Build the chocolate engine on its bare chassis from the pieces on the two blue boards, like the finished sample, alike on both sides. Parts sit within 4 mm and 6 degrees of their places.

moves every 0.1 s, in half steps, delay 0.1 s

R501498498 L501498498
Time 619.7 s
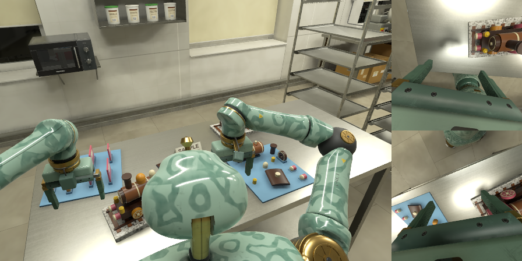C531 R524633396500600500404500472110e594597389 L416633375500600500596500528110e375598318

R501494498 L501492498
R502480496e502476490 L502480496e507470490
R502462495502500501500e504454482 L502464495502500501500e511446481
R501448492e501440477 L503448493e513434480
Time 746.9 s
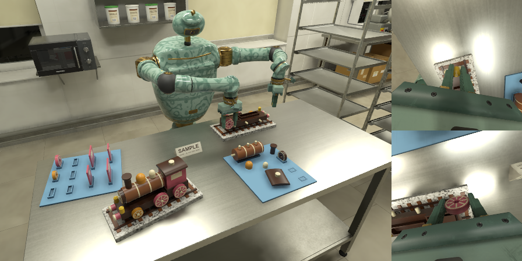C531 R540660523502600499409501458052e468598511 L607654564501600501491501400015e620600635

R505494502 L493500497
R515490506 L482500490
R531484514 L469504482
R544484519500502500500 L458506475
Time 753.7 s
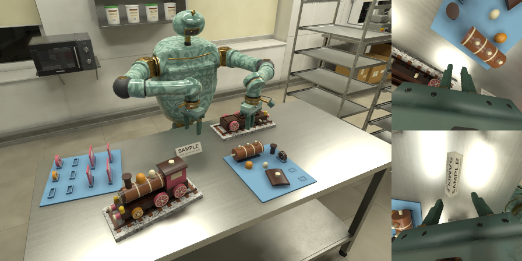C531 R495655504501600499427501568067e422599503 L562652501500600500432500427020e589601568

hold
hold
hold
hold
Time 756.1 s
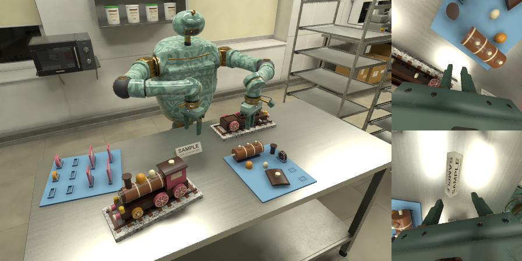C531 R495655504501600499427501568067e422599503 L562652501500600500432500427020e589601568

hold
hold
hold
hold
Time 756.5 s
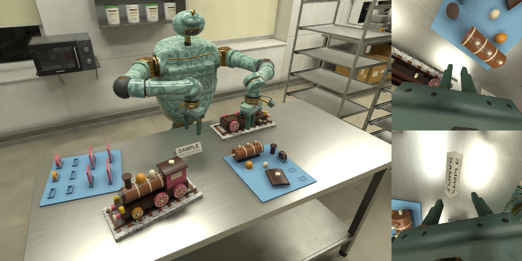C531 R495655504501600499427501568067e422599503 L562652501500600500432500427020e589601568

hold
hold
hold
hold
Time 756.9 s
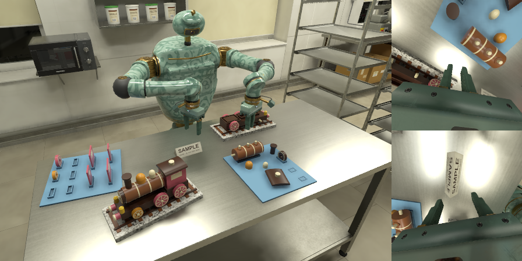C531 R495655504501600499427501568067e422599503 L562652501500600500432500427020e589601568

hold
hold
hold
hold
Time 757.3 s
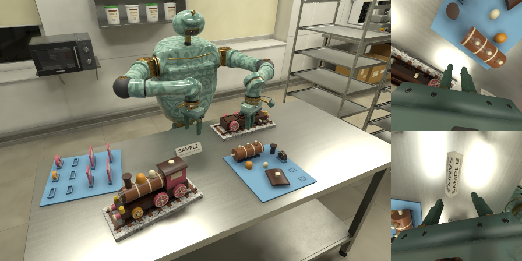C531 R495655504501600499427501568067e422599503 L562652501500600500432500427020e589601568

hold
hold
hold
hold
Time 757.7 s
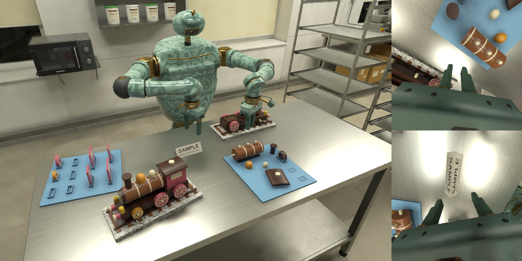C531 R495655504501600499427501568067e422599503 L562652501500600500432500427020e589601568

hold
hold
hold
hold
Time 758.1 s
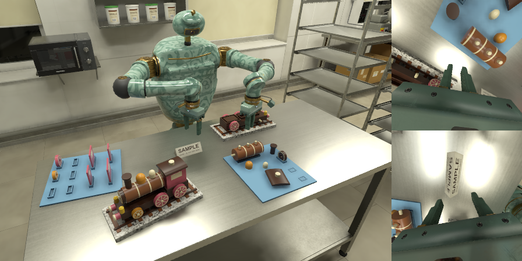C531 R495655504501600499427501568067e422599503 L562652501500600500432500427020e589601568

hold
hold
hold
hold
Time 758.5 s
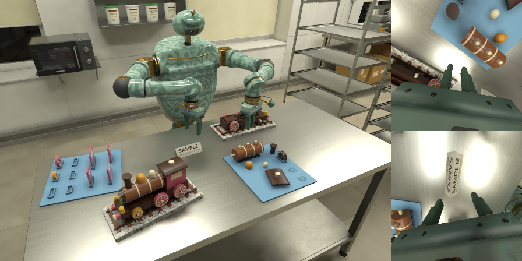C531 R495655504501600499427501568067e422599503 L562652501500600500432500427020e589601568

hold
hold
hold
hold
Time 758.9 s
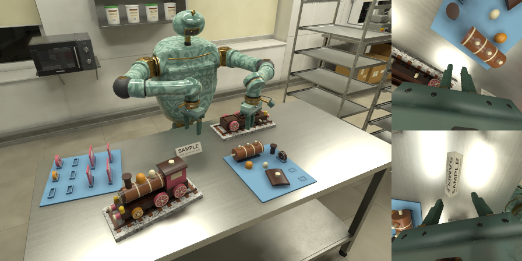C531 R495655504501600499427501568067e422599503 L562652501500600500432500427020e589601568

hold
hold
hold
hold
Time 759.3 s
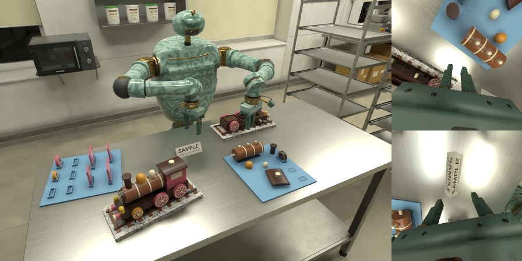C531 R495655504501600499427501568067e422599503 L562652501500600500432500427020e589601568

hold
hold
hold
hold
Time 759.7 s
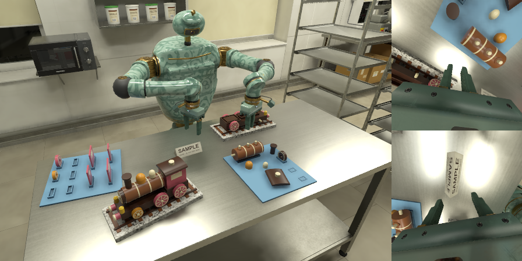C531 R495655504501600499427501568067e422599503 L562652501500600500432500427020e589601568

hold
hold
B500499499
B501491492
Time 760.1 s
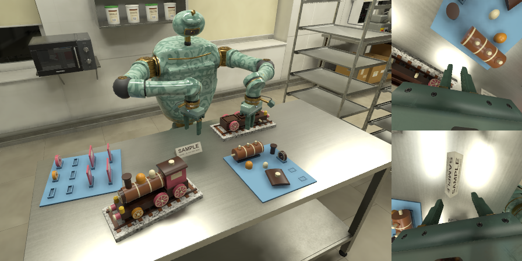C531 R495655504501600499427501568067e422599503 L561652501500600500432500427020e589601568

B502478481
B503463469
B504452460
B505444453
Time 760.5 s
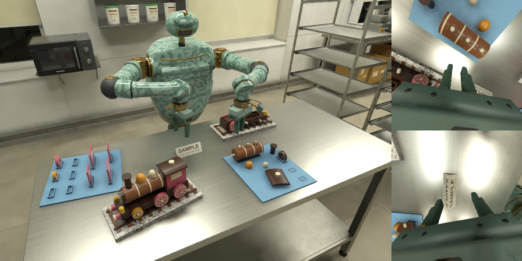C531 R472655496500600499433501574067e399599501 L538652488500600500426500433020e571601552

R497498501 B504442451
B504443452
B504449457
B504458465
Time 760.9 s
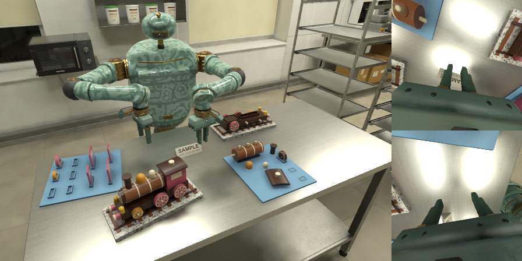C531 R432655487501600499444501583067e361599502 L497652470500600500417500444020e539601529

B502471476
B501486488
B502492492
B506487487
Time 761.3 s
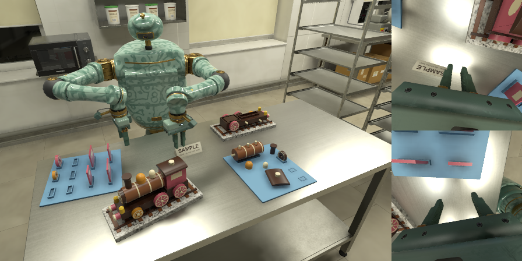C531 R419654485501600499448501586067e348599504 L482651465500600500414500448020e526601521

B510475477
B514463466
B516455458
B518451454
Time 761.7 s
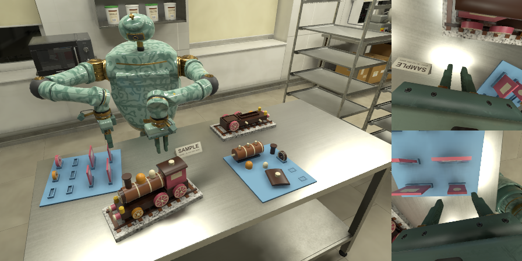C531 R393655480500600499457501590067e325599505 L455652453500600500410500457020e504601506

B518451454
B517453456
B515457461
B513465468
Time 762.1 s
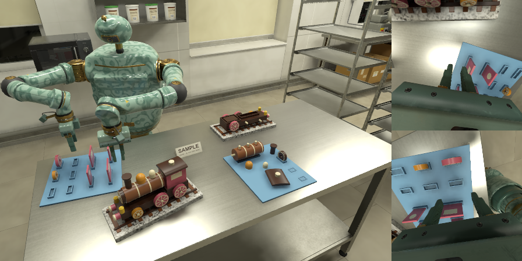C531 R358655476501600499469501595067e294599511 L415652442500600500405500469020e471601488

B509476477
B504488489
hold
hold
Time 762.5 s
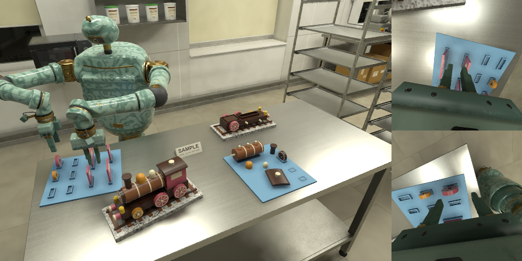C531 R346655476501600499473501596067e283599514 L402652440500600500404500473020e460601483

hold
L497500501
hold
hold
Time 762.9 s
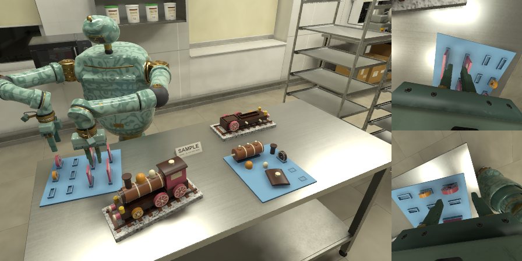C531 R346655476500600499473501596067e284599514 L402652440500600500404500473020e460601483

hold
hold
hold
hold
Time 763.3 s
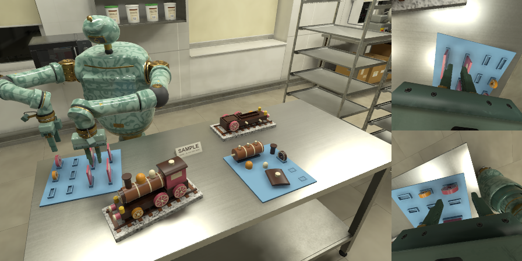C531 R347655476500600499473501596067e284599514 L402652440500600500404500473020e460601483

hold
hold
hold
hold
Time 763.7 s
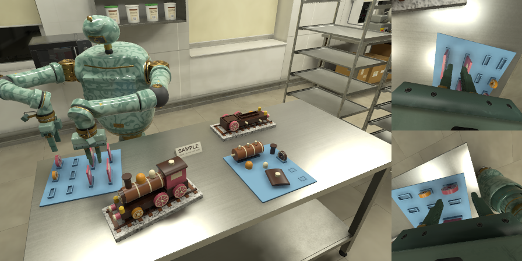C531 R347655476500600499473501596067e284599514 L402652440500600500404500473020e460601483

hold
hold
hold
R498504495 L490502502
